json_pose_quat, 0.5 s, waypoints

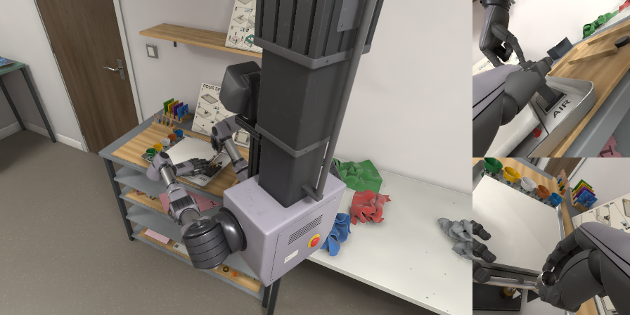R 668 -218 120, 0 1 -100, 100 -1 0, 15, tips 14 29 124, 22 60 125, 5 58 125, -11 40 62, -27 38 56. L 628 -58 27, 1 -45 -89, 1 89 -45, 29, tips 56 -104 74, 30 -143 97, 5 -153 102, -20 -145 98, -44 -122 85. Base. Camera -368 444 1019, 63 -48 -61, -59 -81 2
{"right": {"position": [0.668, -0.218, 0.120], "rotation": [0.003, -0.712, -0.702, -0.002], "gripper": 0.015, "thumb": [0.014, 0.029, 0.124], "index": [0.022, 0.060, 0.125], "middle": [0.005, 0.058, 0.125], "ring": [-0.011, 0.040, 0.062], "little": [-0.027, 0.038, 0.056]}, "left": {"position": [0.628, -0.058, 0.027], "rotation": [0.005, 0.004, 0.973, -0.229], "gripper": 0.029, "thumb": [0.056, -0.104, 0.074], "index": [0.030, -0.143, 0.097], "middle": [0.005, -0.153, 0.102], "ring": [-0.020, -0.145, 0.098], "little": [-0.044, -0.122, 0.085]}, "base": [0.000, 0.000, 0.000]}

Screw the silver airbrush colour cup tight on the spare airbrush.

{"right": {"position": [0.668, -0.217, 0.119], "rotation": [0.002, -0.964, -0.264, 0.003], "gripper": 0.000, "thumb": [0.018, 0.047, 0.119], "index": [0.021, 0.054, 0.123], "middle": [0.005, 0.049, 0.121], "ring": [-0.011, 0.041, 0.058], "little": [-0.027, 0.039, 0.052]}, "left": {"position": [0.625, -0.055, 0.017], "rotation": [-0.001, 0.000, 0.978, -0.207], "gripper": 0.015, "index": [0.031, -0.143, 0.097], "middle": [0.005, -0.129, 0.121], "ring": [-0.020, -0.144, 0.097], "little": [-0.044, -0.121, 0.085]}}
